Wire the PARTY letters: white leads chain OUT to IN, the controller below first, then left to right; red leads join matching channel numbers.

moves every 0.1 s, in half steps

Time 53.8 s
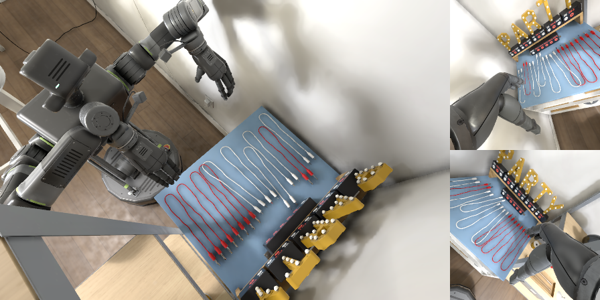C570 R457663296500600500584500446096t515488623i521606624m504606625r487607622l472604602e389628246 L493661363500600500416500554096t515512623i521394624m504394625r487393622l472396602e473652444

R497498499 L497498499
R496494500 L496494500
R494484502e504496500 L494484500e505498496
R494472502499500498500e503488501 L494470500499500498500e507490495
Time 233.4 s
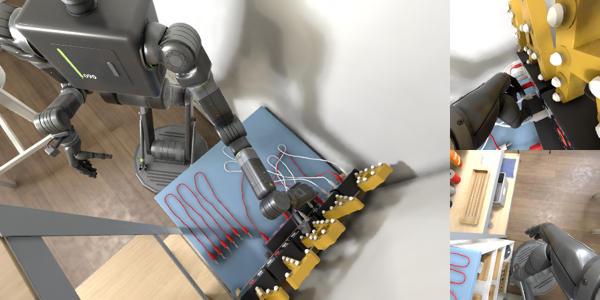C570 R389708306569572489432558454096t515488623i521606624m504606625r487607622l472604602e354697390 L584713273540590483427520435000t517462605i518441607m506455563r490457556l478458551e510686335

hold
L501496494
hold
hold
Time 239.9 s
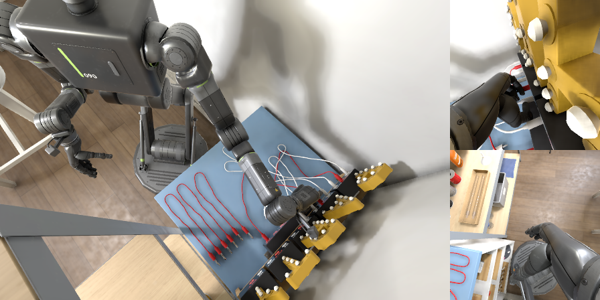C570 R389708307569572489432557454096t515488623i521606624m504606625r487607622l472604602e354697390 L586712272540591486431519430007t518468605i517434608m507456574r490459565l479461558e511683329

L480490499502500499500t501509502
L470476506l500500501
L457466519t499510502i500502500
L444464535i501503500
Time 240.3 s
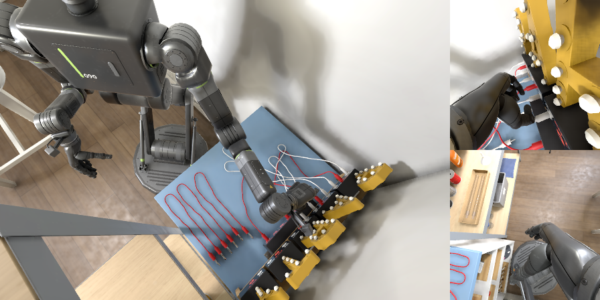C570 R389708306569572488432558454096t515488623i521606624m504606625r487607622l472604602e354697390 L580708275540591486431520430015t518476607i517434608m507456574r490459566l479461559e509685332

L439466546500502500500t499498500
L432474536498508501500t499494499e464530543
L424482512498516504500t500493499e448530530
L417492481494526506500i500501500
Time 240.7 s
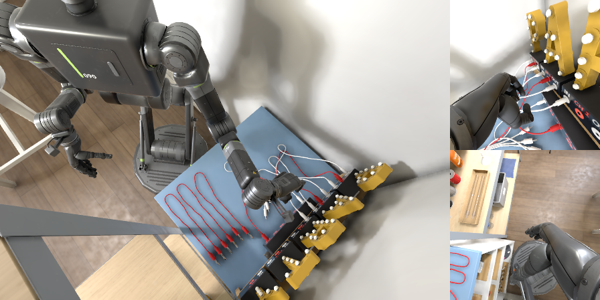C570 R389708307569572488432558454096t515488623i521606624m504606625r487607622l472604602e354697390 L568703280538591483427518434010t518471606i518436608m507456574r490459566l479461560e502692340

L413498457494532509500t500498500
L409500447494536509500
L408500446492536510500
L407498447492536510500
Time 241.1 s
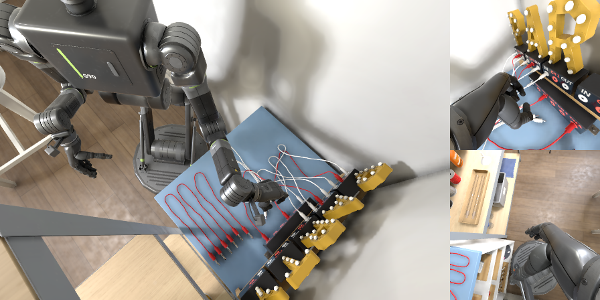C570 R389708306569572489432558454096t515488623i521606624m504606625r487607622l472604602e354697390 L547703270525592469411509456008t518469606i518437608m507456574r490459566l479461560e494695342

L405494451492536513500e483506507
L403492456492536513500e492504510
L404498468494536513500e486506514
L401510482499534513500e476510521
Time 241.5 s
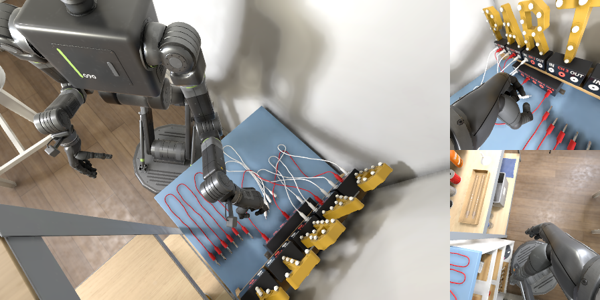C570 R389708306569572489432558454096t515488623i521606624m504606625r487607622l472604602e354697390 L527703261507592461402499479008t518469606i518437608m507456574r490459566l479461560e490696344

L403522500503534512500e486510536
L407536519508532512500e516506552
L412544535511532512500e521504560
L414548543512530514500e516502559
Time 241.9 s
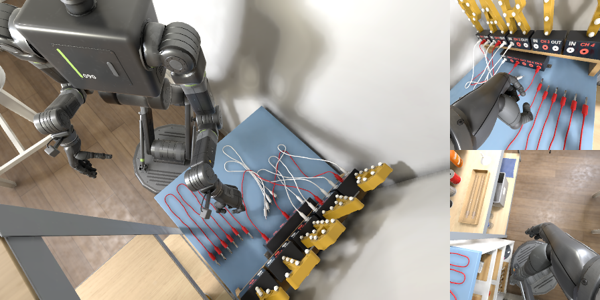C570 R389708307569572489432558454096t515488623i521606624m504606625r487607622l472604602e354697390 L507711266492594466400492502008t518469606i518437608m507456574r490459566l479461560e490697353

L414540543512530514500e514500553
L407532541510530515500e511498545
L402522537508530516500e497500538
L398510535506532520500e497498531
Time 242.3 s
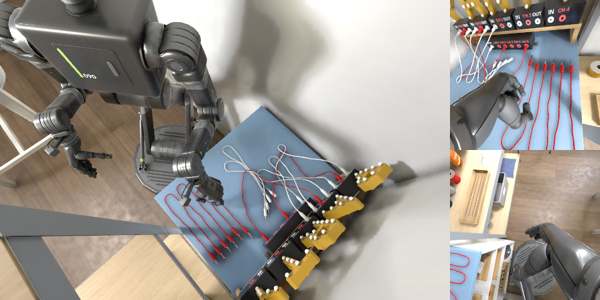C570 R389708307569572489432558454096t515488623i521606624m504606625r487607622l472604602e354697390 L487717275475594475404481522008t518469606i518437608m507456574r490459566l479461560e492697363

L400502533504532521500e511496524
L402500537504532521500e508496523
L402498541504530521500e493500526
L405492542504530521500e486500529
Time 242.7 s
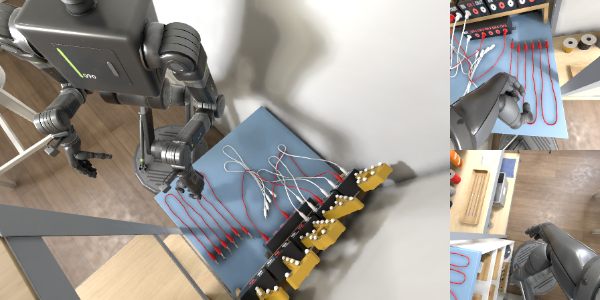C570 R389708307569572489432558454096t515488623i521606624m504606625r487607622l472604602e354697390 L466716284457589485415466541008t518469606i518437608m507456574r490459566l479461560e492697368

L409488544503528522500e500496522
L412486549503528522500e515494519
L417484553504528521500e509496518
L424482551504526521500e496498519
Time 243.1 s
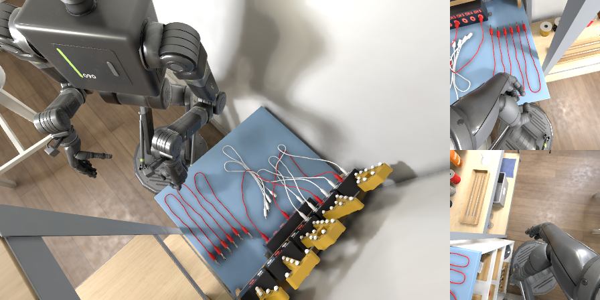C570 R389708307569572489432558454096t515488623i521606624m504606625r487607622l472604602e354697390 L448713295443582497431454555008t518469606i518437608m507456574r490459566l479461560e492696372

L434482544505522518500e489498519
L453488531503516512500e491498516
L472492519501510509500e495498511
L487496506
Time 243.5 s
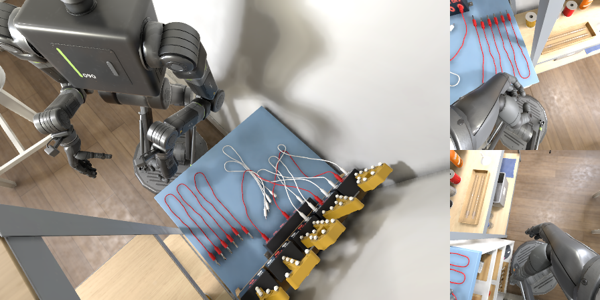C570 R389708307569572489432558454096t515488623i521606624m504606625r487607622l472604602e354697390 L439711301436577504441448561008t518469606i518437608m507456574r490459566l479461560e491696375

hold
hold
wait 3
L502500499
L502502499
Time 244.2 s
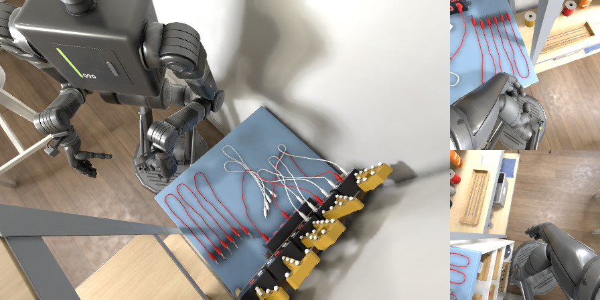C570 R389708306569572488432558454096t515488623i521606624m504606625r487607622l472604602e354697390 L439711301436577504441447561008t518469606i518437608m507456574r490459566l479461560e491696375

hold
hold
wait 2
B500501504
B501501509
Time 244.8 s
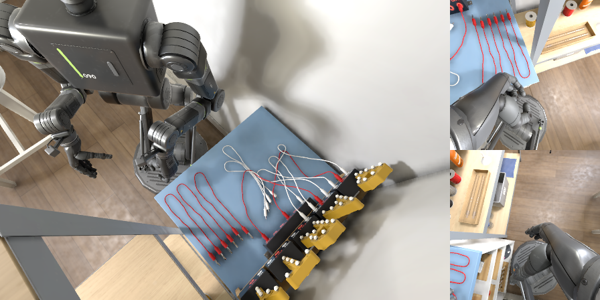C570 R390708306569572489433558454096t515488623i521606624m504606625r487607622l472604602e355697390 L440711302436577504440447561008t518469606i518437608m507456574r490459566l479461560e491696376

B501502515
B500502521
B500503527
B500503532
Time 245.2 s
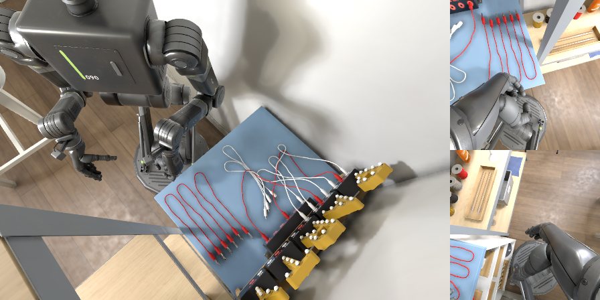C570 R395708304569572494436558449096t515488623i521606624m504606625r487607622l472604602e354697386 L446711303436577500436447556008t518469606i518437608m507456574r490459566l479461560e491696380

B500504536
B500504542
B501505546
B501505551
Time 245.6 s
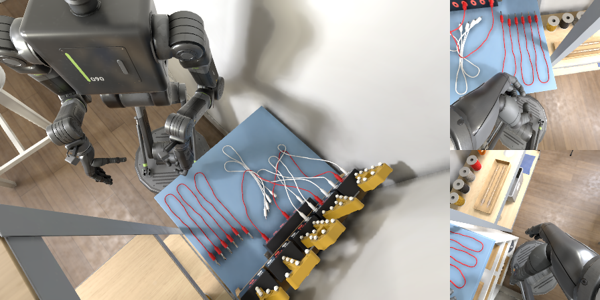C570 R406708301570572503443558441096t515488623i521606624m504606625r487607622l472604602e355697377 L456711307437577491429447548008t518469606i518437608m507456574r490459566l479461560e491696389

B500506556
B500506561
B500507563
B501507567
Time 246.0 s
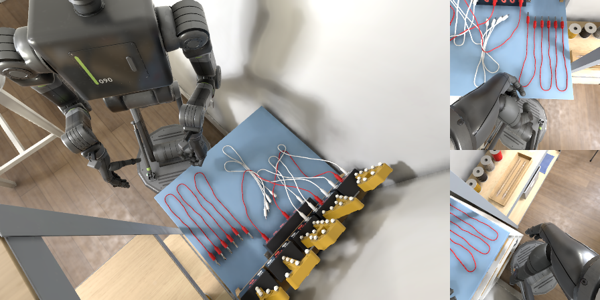C570 R421708300568572516455558432096t515488623i521606624m504606625r487607622l472604602e357697365 L470711315439577480422447534008t518469606i518437608m507456574r490459566l479461560e489696401

B501507571
B500508574
B500508577
B500508578
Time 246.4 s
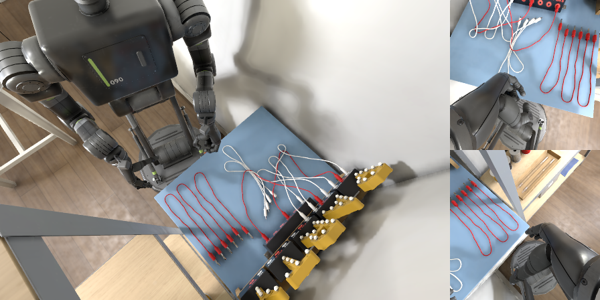C570 R440708302562572531472558423096t515488623i521606624m504606625r487607622l472604602e363697351 L484711327446577466416447515008t518469606i518437608m507456574r490459566l479461560e484696416

B501508581
B501509582
B500509584
B500509585
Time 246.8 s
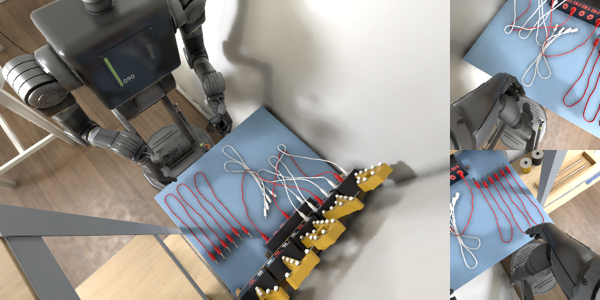C570 R460708309553572545492558419096t515488623i521606624m504606625r487607622l472604602e373697338 L497711345456577454415447494008t518469606i518437608m507456574r490459566l479461560e474696430

B500509585
B501509586
B501509584
B500508584
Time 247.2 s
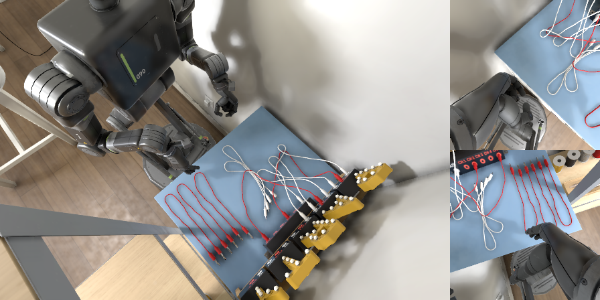C570 R476708320541572556510558419096t515488623i521606624m504606625r487607622l472604602e386697326 L503711363467577445419447475008t518469606i518437608m507456574r490459566l479461560e460696442

B500509585
L500498500 B500509583
B500508581
B500508580
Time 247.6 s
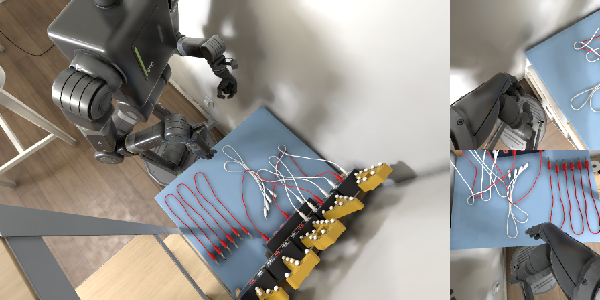C570 R492708338524572565533558425096t515488623i521606624m504606625r487607622l472604602e401697319 L506711387484577438429447453008t518469606i518437608m507456574r490459566l479461560e444696450

B501508578
B501508574
B500507571
B500507568
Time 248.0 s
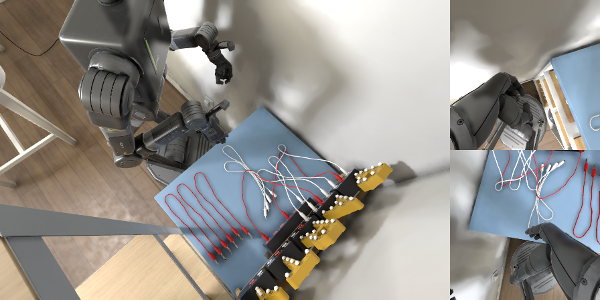C570 R501708354508572569548558434096t515488623i521606624m504606625r487607622l472604602e417697316 L503711405498577436442447438008t518469606i518437608m507456574r490459566l479461560e429696453

B501507564
B501506561
B500506556
B500505552
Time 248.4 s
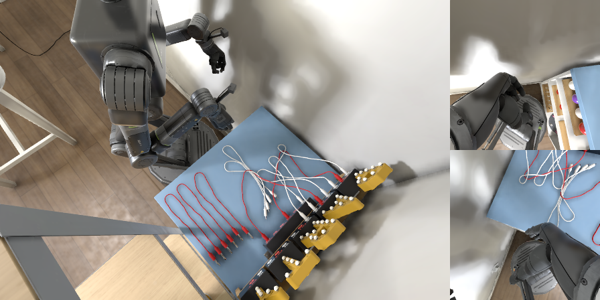C570 R505708369496572570560558444096t515488623i521606624m504606625r487607622l472604602e429697317 L498711419510577437454447429008t518469606i518437608m507456574r490459566l479461560e416696453

B500505547
B500504542
B500504538
B501503533
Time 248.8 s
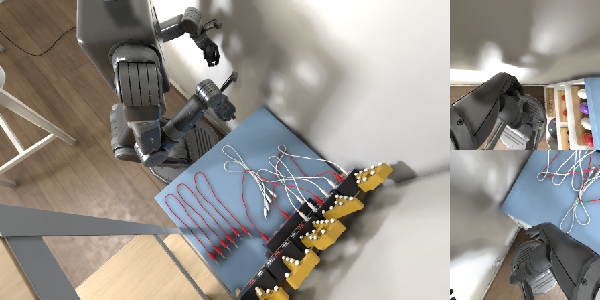C570 R506708379487572568566558452096t515488623i521606624m504606625r487607622l472604602e438697318 L493711429518577439463447423008t518469606i518437608m507456574r490459566l479461560e407696452

B501503527
B500503521
B500502516
B500501511
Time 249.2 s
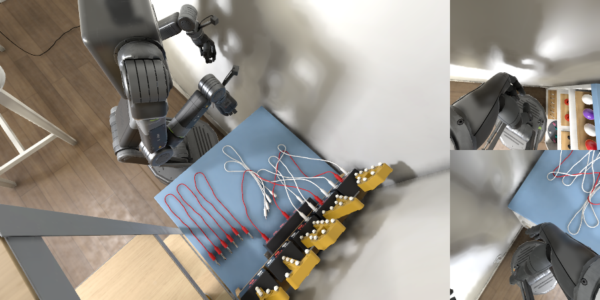C570 R506708385483572568569558456096t515488623i521606624m504606625r487607622l472604602e443697320 L490711433521577440468447421008t518469606i518437608m507456574r490459566l479461560e402696450

B500500505
hold
hold
E498500
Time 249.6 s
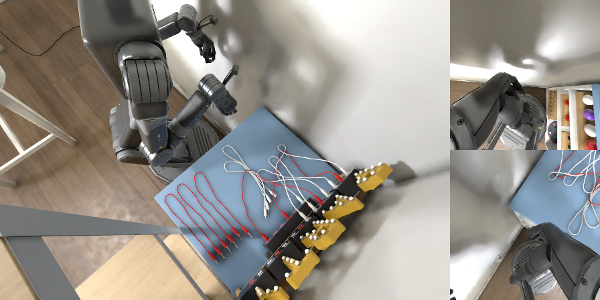C570 R506708385483572568569558456096t515488623i521606624m504606625r487607622l472604602e443697320 L490711433522577440468447421008t518469606i518437608m507456574r490459566l479461560e401696450

E486500
E465500
E438500
E411500
